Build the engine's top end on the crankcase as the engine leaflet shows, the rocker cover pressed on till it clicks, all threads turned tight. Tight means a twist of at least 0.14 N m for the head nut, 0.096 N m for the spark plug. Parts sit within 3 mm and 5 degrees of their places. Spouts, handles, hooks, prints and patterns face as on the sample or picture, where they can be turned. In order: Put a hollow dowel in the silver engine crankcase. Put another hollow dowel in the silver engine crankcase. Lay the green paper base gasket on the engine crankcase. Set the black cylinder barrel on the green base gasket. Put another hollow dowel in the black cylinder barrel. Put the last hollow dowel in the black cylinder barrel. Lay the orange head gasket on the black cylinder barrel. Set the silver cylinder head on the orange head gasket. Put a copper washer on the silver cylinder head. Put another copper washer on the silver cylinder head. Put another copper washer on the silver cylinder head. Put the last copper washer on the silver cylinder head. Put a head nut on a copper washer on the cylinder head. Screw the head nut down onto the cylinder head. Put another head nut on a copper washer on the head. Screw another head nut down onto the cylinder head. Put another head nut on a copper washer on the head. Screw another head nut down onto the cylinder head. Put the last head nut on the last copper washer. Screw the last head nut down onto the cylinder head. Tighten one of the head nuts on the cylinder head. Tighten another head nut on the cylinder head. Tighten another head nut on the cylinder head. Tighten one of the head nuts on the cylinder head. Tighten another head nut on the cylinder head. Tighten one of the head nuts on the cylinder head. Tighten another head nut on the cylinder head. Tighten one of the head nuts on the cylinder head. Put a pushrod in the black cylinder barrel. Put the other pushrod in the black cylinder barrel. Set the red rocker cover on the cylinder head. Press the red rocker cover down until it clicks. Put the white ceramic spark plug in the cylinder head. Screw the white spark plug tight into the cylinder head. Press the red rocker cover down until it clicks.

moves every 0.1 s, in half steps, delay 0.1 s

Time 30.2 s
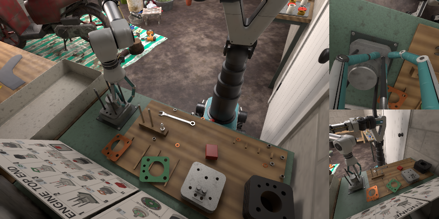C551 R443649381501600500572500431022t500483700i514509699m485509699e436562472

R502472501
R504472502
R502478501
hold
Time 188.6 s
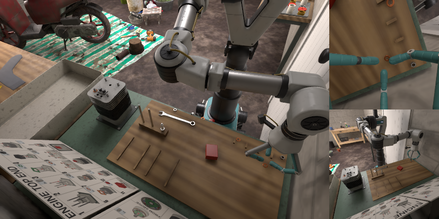C551 R576657310499600500600500508023t500482667i515509667m485509667e499585362

hold
hold
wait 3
R501498503
hold
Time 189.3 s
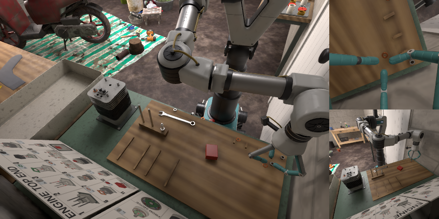C551 R577658309500600500600500508023t500482667i515509667m485509667e502585362

R501500503
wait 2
R503514504
R503528504
R503546504502498501500
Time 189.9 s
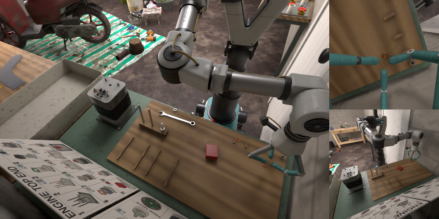C551 R577659309500600500600500508023t500482667i515509667m485509667e501585362

R503554504
R504548502
R504536502
R503522504
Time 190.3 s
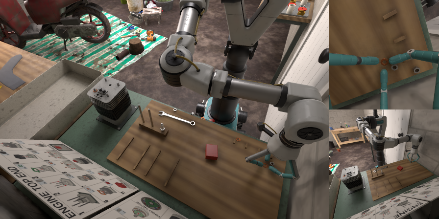C551 R577667310500600501600500509023t500482667i515509667m485509667e503589363

hold
hold
Rt500501501i498499500m502499500
Rt500504501i496498500m504498500
hold
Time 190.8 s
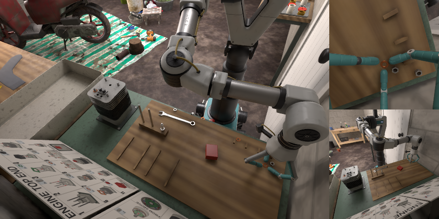C551 R577669310499600500600500509022t500483666i515509667m485508667e503591363

R504502502t500503501i496498500m504498500
Rt500503501i496498500m504498500
Rt500500501i500500501m500500501
Rt500501500i498499499m502499499
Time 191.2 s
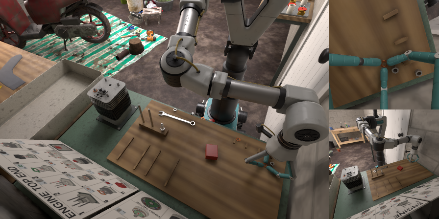C551 R577669310500600500600500509012t500487666i511506667m489506667e503591363

Rt500501499i496498498m504498498
hold
Rt500502499i495498498m505498498
hold
Rt500502500
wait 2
R502494501
R502484501
R502470501
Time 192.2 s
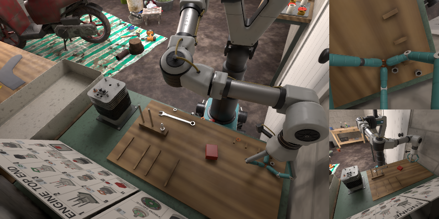C551 R577669310500600500600500509010t500489666i510506667m490505667e503591363

R499454502t500504498i495497498m505497498
R487440507
R470434514t500505497i495496497m505496497
R448440522500498500500
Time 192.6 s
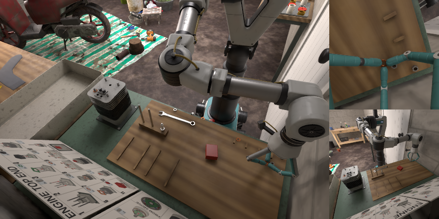C551 R577663310500600500600500509010t500488666i510506667m490506667e501588363

R428452530500496500500e422474525
R416462535
R411466537500496500500
R411468537500496500500
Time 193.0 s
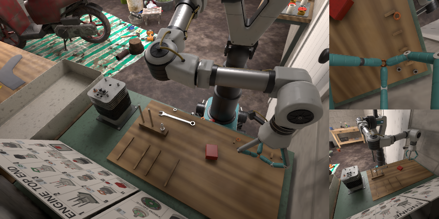C551 R566655314500600500599500511010t500488666i510506667m490505667e490584366

R411468537502494501500
R411468537
R411468537502496501500
R413468538502496501500
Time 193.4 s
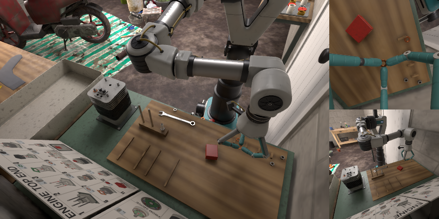C551 R551649320500600500599500513010t500488666i510506667m490505667e477581373

R410468539502496501500
R411468537500494500500
R411468537e427474566
R411468537500496500500
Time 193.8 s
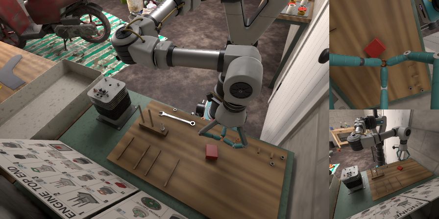C551 R536645326500600500599500516010t500488666i510506667m490505667e464579382

R411466537502496501500
R413468538502496501500
R411468537502496501500
R411468537502494501500
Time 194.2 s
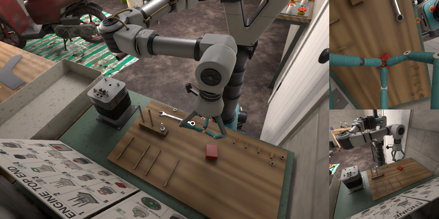C551 R522640332501600500598499518010t500488666i510506667m490505667e454574393

R411468537
R411468537499496502500
R410468539499496502500
R410466539501496503500
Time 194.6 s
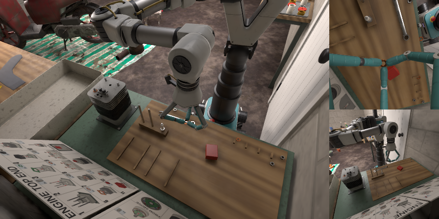C551 R507635338501600500598499521010t500488666i510506667m490505667e446571405

R410466539502496501500
R413468538502496501500i496495497m504495497e467474580
R411468537500496500500
R413468538500494500500
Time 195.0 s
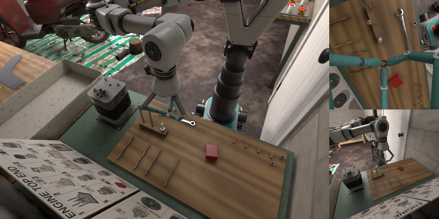C551 R492630344500600500597500523010t500488666i510506667m490505667e440568418

R411466537
R411468537502496501500
R411468537501496503500
R411468537501496503500
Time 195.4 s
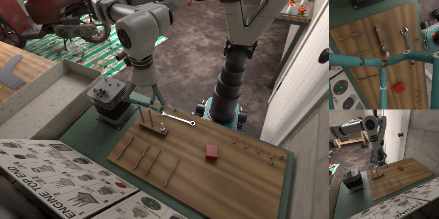C551 R477625350500600500597499525010t500488666i510504667m489504667e436564431

R411466537499496502500
R411466537500496500500
R411466537500496500500
R413468538500494500500m506498497
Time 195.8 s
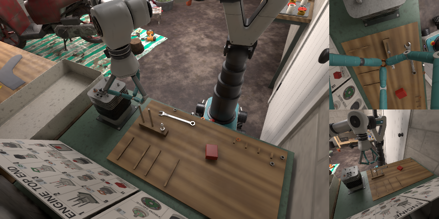C551 R462620356500600500596500528010t500488666i510504667m489504667e434562442

R413468538
R411466537499496502500
R413470538501496503500
R422488533
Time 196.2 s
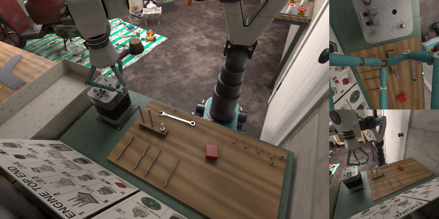C551 R447615362500600500595500530010t500488666i511504667m490504667e434561451

R439508527502496501500
R461522518
R482524509
R495518504499500502500
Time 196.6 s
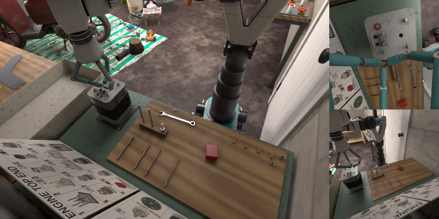C551 R436615366500600501595500532010t500488666i511504667m490504667e434560456

hold
hold
hold
R504498502500500500500
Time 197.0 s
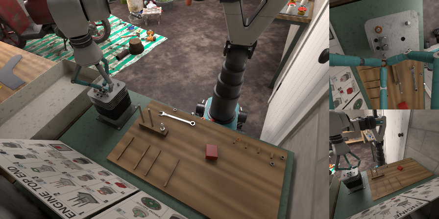C551 R435618367500600500595500532010t500488666i511504667m490504667e434561457

hold
R504500502
R504506502
R504518500t500505496i494497497m506498497
R504530500499500502500
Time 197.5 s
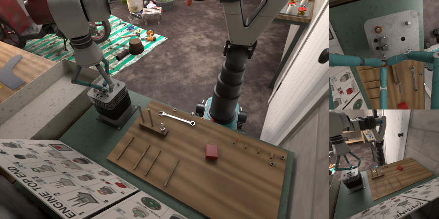C551 R435619367500600500595500532010t500488666i511504667m490504667e434561457

R506536501
R506532501
R504522502
R503514499
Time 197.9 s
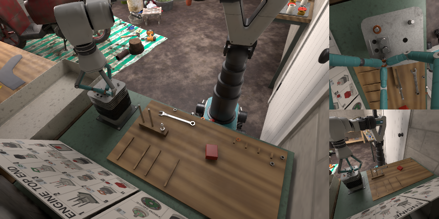C551 R435624367499600500595501532010t500489665i511505667m490505667e434562458

hold
R504502500
R506500501t500504499
R505500503
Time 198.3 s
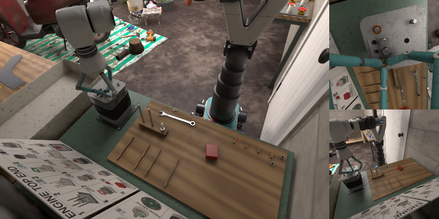C551 R435626366499600500595501532010t500489665i511505667m490505667e434562458

hold
R501500503
hold
R502500501
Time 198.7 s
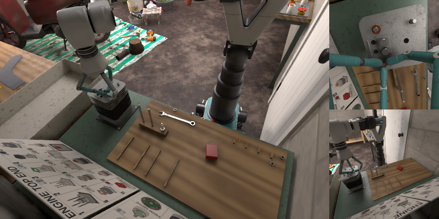C551 R435627367499600500595501532010t500489666i511505667m490505667e434562458

R502502501
R502506501
R502508501
R500510500501500498500
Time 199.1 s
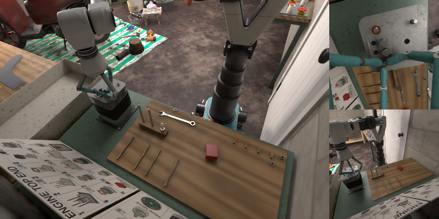C551 R435628367499600500595501532010t500489666i511505667m490505667e434562458

R499508502
hold
hold
hold
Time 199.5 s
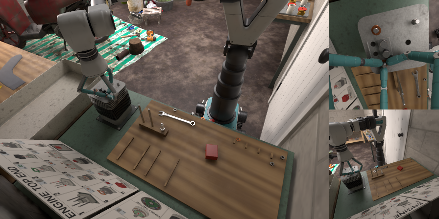C551 R435629367500600500595500532010t500489665i511506668m490505667e434562458

Rt500502499i495497497m505498497
Rt500501499i498499499m502499499
Rt500499500i501500500m499500500
R502498501t500498500i501501500m499501500
Rt500497500i502501500m498501500
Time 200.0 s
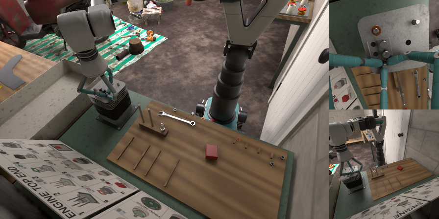C551 R435629367500600500595500532011t500489665i511506668m489505667e434563458

Rt500497500i503502500m498501500
Rt500495501i504503500m495503500
Rt500496502
Rt500497502
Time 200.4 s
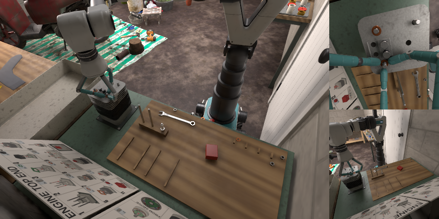C551 R435629367500600501595500532020t500484666i515508668m485508667e434563458

hold
Rt500499500
R502486501t500499500
R502476501
R502468501e499488502
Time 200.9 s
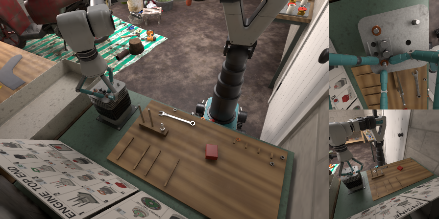C551 R435628367500600501595500532024t500482667i516509668m484509667e434562458

R504466502
R504474502
R504484502
hold
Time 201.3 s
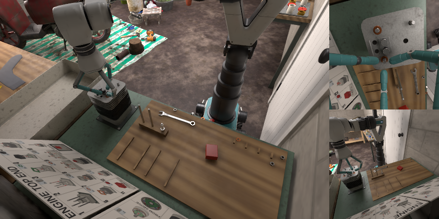C551 R435624367500600500595500532024t500482667i516509668m484509667e434561458

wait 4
R503496499
hold
hold
R507478499
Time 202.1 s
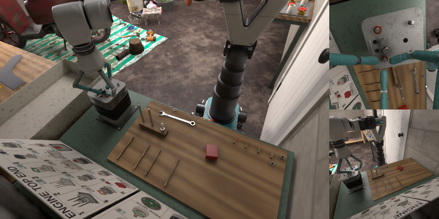C551 R435624367500600501595500532024t500482667i516509668m484509667e434561458

R517464498498498499500
R553466489498490499500
R591482482500484500500
R621502475500478500500
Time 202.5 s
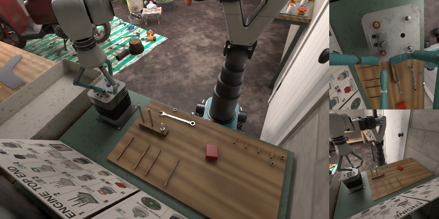C551 R439620365500600500594500535024t500482667i516509668m484509667e434560457

R636516469500476500500
R641522468500476500500
R643526469500476500500
R643526469500476500500e506514424
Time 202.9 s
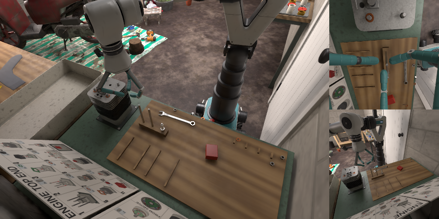C551 R460622360500600500588500547024t500482667i516509668m484509667e434562449

R645528470500474500500e510514417
R643528469500474500500e513516410
R643532469501474498500e521524403
R640534469499476497500e527526401
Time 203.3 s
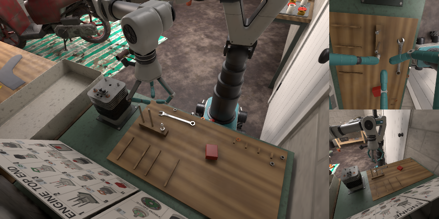C551 R483627355499600500581500559024t500482667i516509668m484509667e435564434

R640538469499476497500
R639542471498476499500
R637546470500474500500
R637550470500474500500
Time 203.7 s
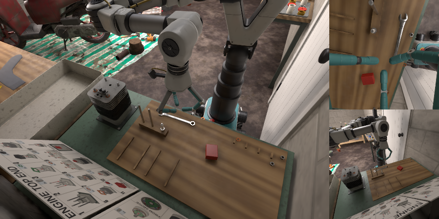C551 R505634349500600500572500569024t500482667i516509668m484509667e440569416

R635552471500474500500
R635554471498474499500
R635554471498476499500e573538407
R635554471498476499500
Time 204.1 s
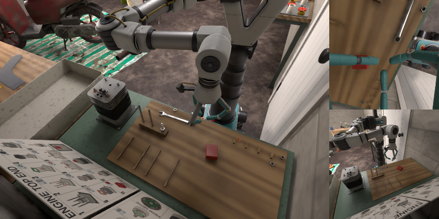C551 R526643344500600501561500579024t500482667i516509668m484509667e451576398

R635554471498476499500
R632556472498476499500
R625552473498476499500
R604544478498480499500
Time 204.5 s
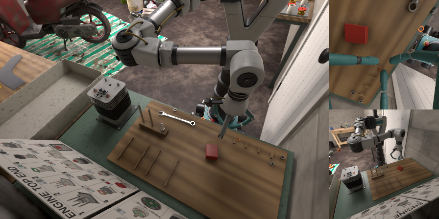C551 R548652339500600500550500587024t500482667i516509668m484509667e465582383

R581532484498484499500
R548518491
R524506497
hold
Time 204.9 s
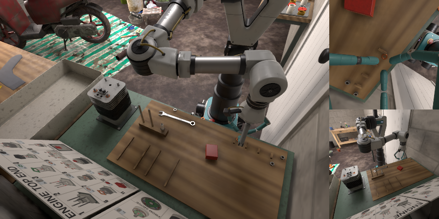C551 R560657336500600500542500591024t500482667i516509668m484509667e477586375

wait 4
R502500501
hold
hold
R501514503
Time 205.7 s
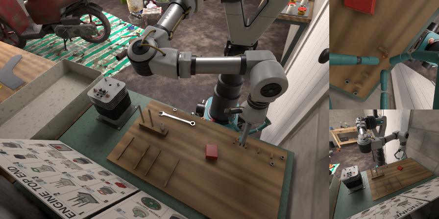C551 R561657336500600500542500591024t500482667i516509668m484509667e477587374

R500530504
R500548504502500501500
R500556504
R502550501
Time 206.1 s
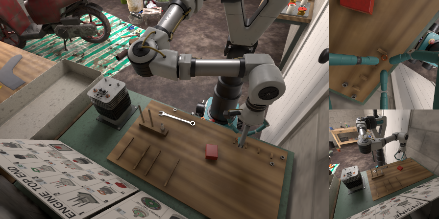C551 R560662336500600500542500591024t500482667i516509668m484509667e477589375

R502538501
R502522501
hold
hold
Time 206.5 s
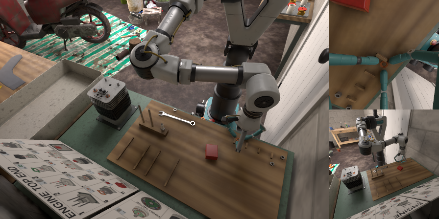C551 R560668336500600500542500591024t500482667i516509668m484509667e478592376

Rt500502501i498498500m503499500
Rt500504501i496497500m504498500
Rm504498500
Rt500504501i496498500m504498500
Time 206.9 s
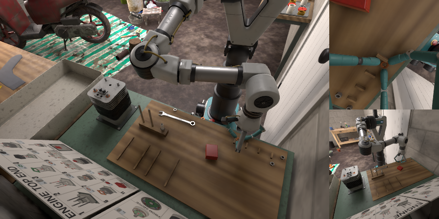C551 R560669336500600500542500591017t500485666i513507667m487508667e478592376

Rt500504501i496498500m504498500
Rt500499501i499500500m501500500
Rt500500499i497498498m503499498
Rt500500498i496498497m504498497
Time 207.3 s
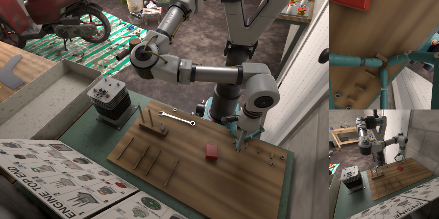C551 R560669336500600500542500591012t500489666i511506667m489506667e478592376

Rt500501499i496498498m504498498
Rt500502500i496498499m505498499
Rt500503500i495497498m505497498
Ri494497498m506497498
Rt500503499i494497497m506497497
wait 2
R502494501
